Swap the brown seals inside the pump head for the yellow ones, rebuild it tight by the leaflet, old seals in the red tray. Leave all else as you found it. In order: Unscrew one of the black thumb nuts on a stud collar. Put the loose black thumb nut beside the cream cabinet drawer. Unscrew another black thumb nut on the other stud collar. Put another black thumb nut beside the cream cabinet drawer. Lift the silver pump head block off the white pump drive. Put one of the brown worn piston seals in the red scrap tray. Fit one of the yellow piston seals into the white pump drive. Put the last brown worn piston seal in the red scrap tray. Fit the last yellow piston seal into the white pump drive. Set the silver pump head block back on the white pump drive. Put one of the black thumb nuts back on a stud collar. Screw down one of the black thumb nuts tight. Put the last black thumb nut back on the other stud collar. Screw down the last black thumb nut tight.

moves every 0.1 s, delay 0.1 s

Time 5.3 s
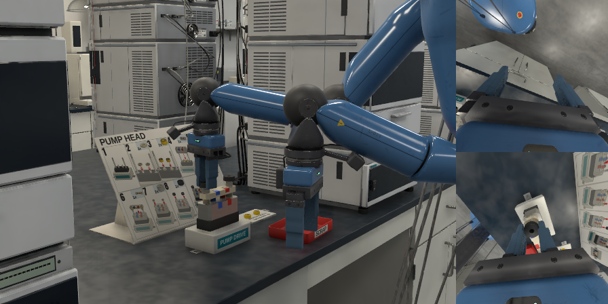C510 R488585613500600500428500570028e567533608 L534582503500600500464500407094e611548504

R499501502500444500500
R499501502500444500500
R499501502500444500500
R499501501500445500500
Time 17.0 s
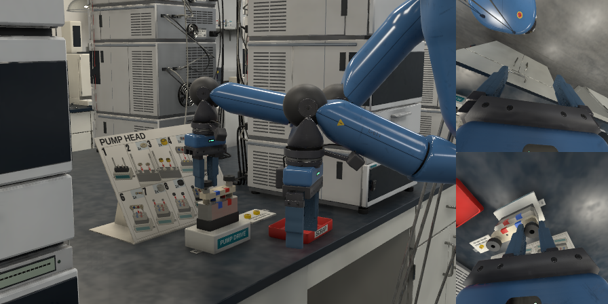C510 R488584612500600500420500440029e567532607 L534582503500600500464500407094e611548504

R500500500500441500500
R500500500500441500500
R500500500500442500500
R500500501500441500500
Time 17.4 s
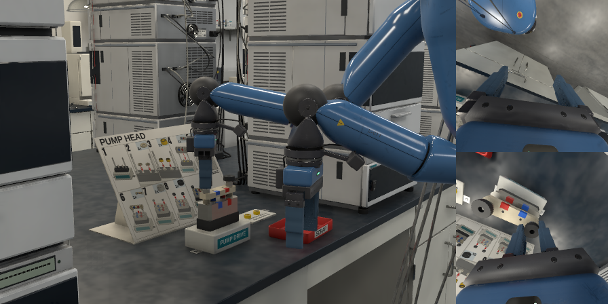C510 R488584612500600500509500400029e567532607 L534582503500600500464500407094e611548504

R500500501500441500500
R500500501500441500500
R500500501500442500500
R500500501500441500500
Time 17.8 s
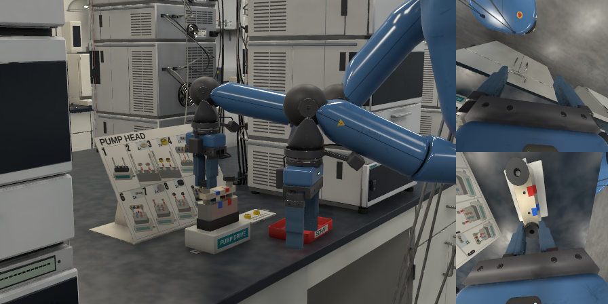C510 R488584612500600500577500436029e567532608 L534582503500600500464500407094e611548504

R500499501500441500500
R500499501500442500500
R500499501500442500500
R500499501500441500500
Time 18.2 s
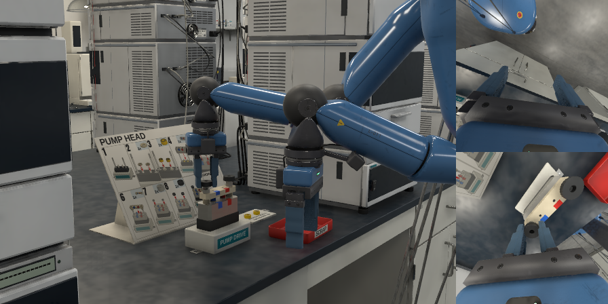C510 R488584612500600500595500530029e567533608 L534582503500600500464500407094e611548504

R499499501500441500500
R499499501500445500500
R499500501500466500500
hold
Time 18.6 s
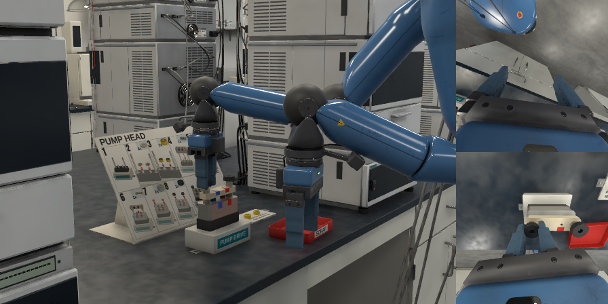C510 R488584612500600500538500593029e567532608 L534582503500600500464500407094e611548504

hold
hold
R499500501501500500510
R499500501501504500508
R499500501500525500500
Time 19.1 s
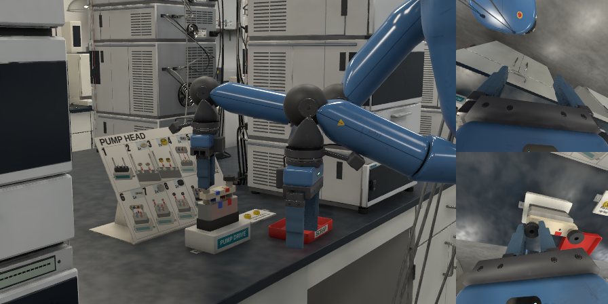C510 R488584612500600500528500596029e567532608 L534582503500600500464500407094e611548504

R499500501500548500500
R500500500500557500500
R501499500501559500500
R501499499501559500500
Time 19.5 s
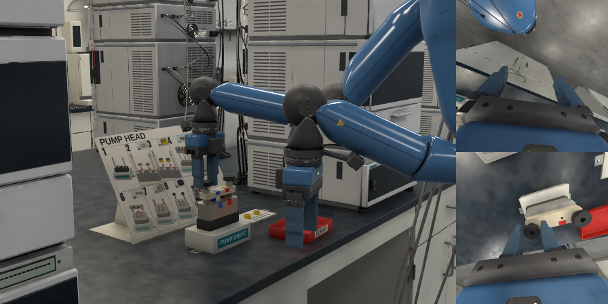C510 R487584613500600499577500564037e567532608 L534582504500600500464500407094e611548504

R500499499500558500500
R500500500500559500500
R500500500500559500500
R500500500500559500500
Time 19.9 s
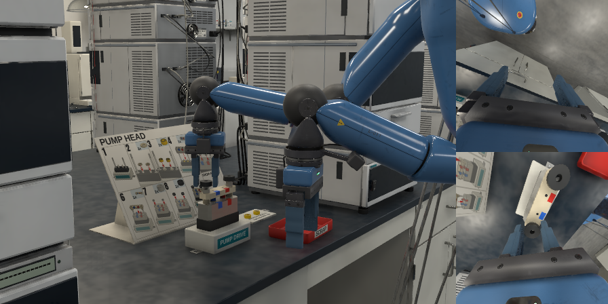C510 R488584613500600500598500480037e567532608 L534582503500600500464500407094e611548504

R500500500500559500500
R500500500500558500500
R500499500500558500500
R500499500500559500500
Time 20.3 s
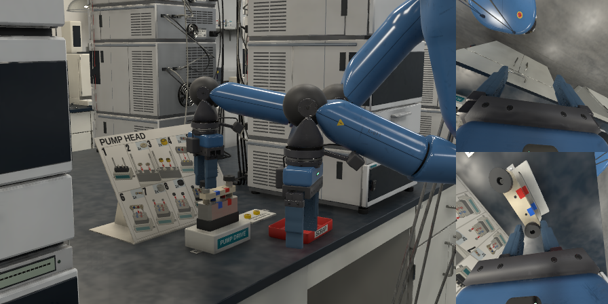C510 R488584613500600500546500411037e567532607 L534582503500600500464500407094e611548504

R501500500500559500500
R501500500500558500500
R500500500500558500500
R500500500500559500500
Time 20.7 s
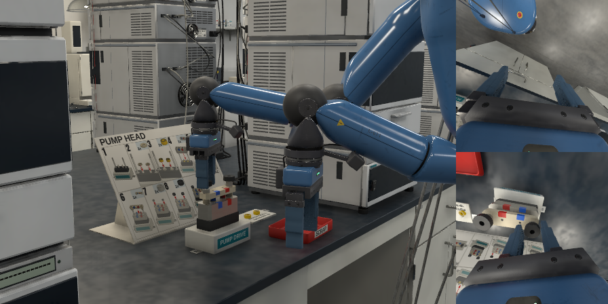C510 R488584613500600500459500409037e567532607 L534582503500600500464500407094e611548504

R500500500500559500500
R500500500500559501500
R500499500500558501500
R501499500500559500500
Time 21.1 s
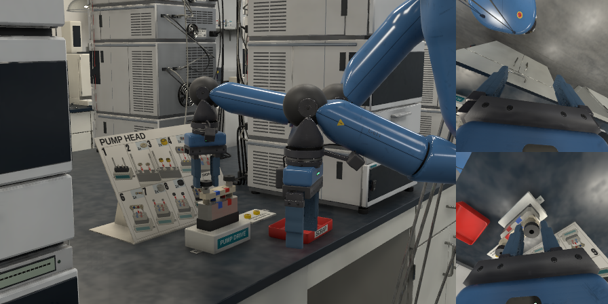C510 R488584613500600500406500465037e567532608 L534582503500600500464500407094e611548504

R500500500500555500464
R500500500500534500500
R500500500500508500500
R500499500500477500500
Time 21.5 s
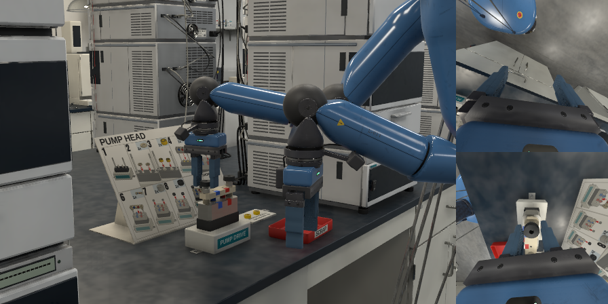C510 R488584613500600500412500547037e567532608 L534582503500600500464500407094e611548504

R500499500500453500500
R500499500500443500500
R500499500500441500500
R500499500500441500500
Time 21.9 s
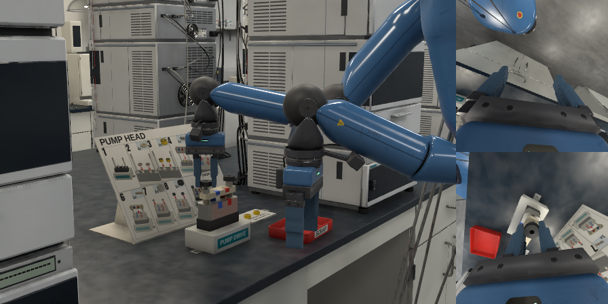C510 R488584612500600500400500491029e567532607 L534582503500600500464500407094e611548504

R500499500500441500500
R500499500500441500500
R500499500500441500500
R500499500500441500500
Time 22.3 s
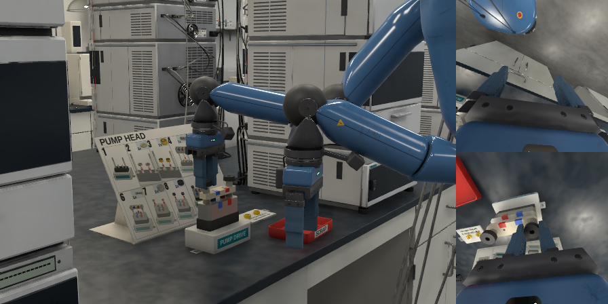C510 R488584612500600500445500417029e567532607 L534582503500600500464500407094e611548504

R500499501500441500500
R500499501500442500500
R500499501500442500500
R500499501500441500500
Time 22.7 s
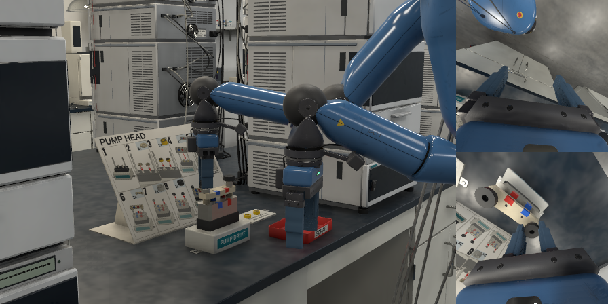C510 R488584612500600500531500405029e567533607 L534582503500600500464500407094e611548504

R500499501500441500500
R500499501500441500500
R500499501500441500500
R500499501500442500500
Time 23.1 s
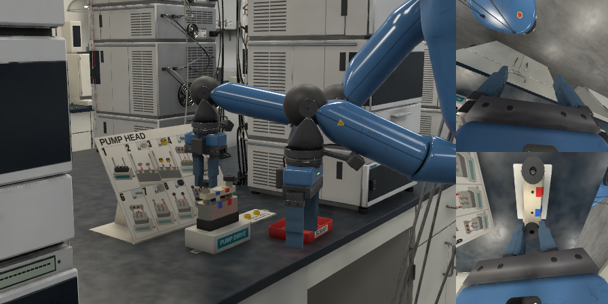C510 R488584612500600500594500465029e567533608 L534582503500600500464500407094e611548504

R500499501500442500500
R500498501501441500500
R500497501501441500500
R500495501500442500500
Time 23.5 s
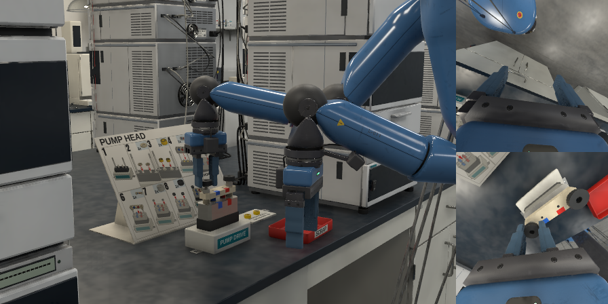C510 R488584612500600500586500551029e567532608 L534582503500600500464500407094e611548504

R500495500500446500500
R500496500500466500500
R500499500500488500500
hold
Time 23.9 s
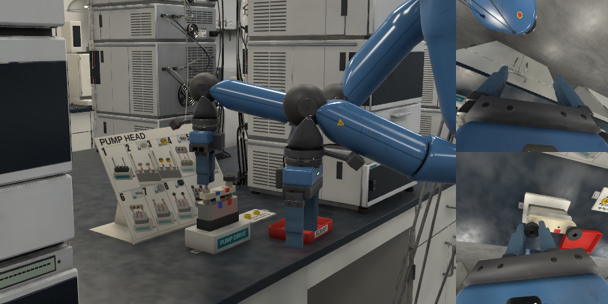C510 R488582613500600500530500595029e567532608 L534582504500600500464500407094e611548504

hold
R501494497500508500500
R503489492500517500500
R506491480500526500500
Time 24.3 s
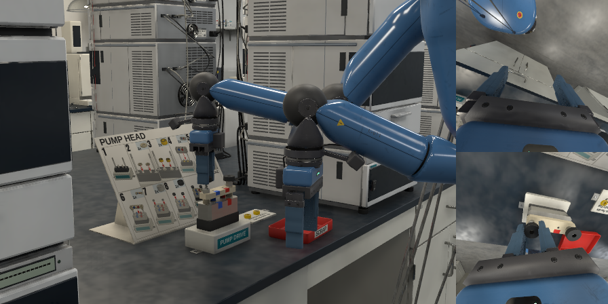C510 R488581612500600500533500594029e567532607 L534582503500600500464500407094e611548504

R509497468500534500500
R510502461500540500500
R511508459500544500500
R510517462499546500500
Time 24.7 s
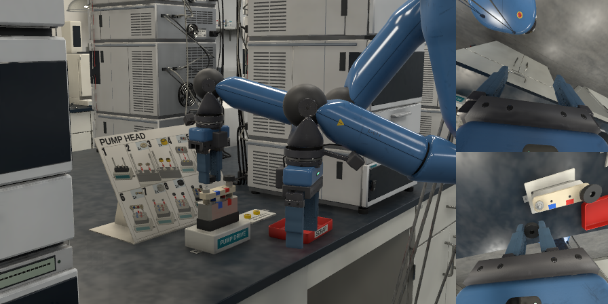C510 R491579600500600500573500568029e570534602 L534582504500600500464500407094e611548504

R509525467499546500500
R508533471499546500500
R507537473500546500500
R507538474500546500500
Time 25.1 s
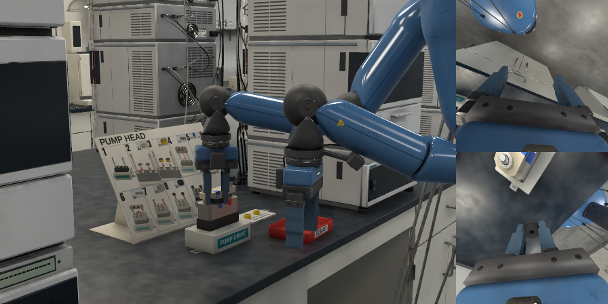C510 R495590585500600500600500505029e574537597 L534582503500600500464500407094e611548504

R508538473500546501500
R508539473500546501500
R507538475499543500500
R504536482499531500500
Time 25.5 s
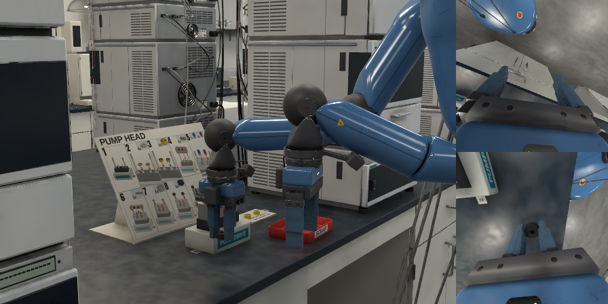C510 R498608573500600501579500439029e575537592 L534582503500600500464500407094e611548504

R502533490500518501500
R501524496500508501500
R500514499499502500511
R500506500
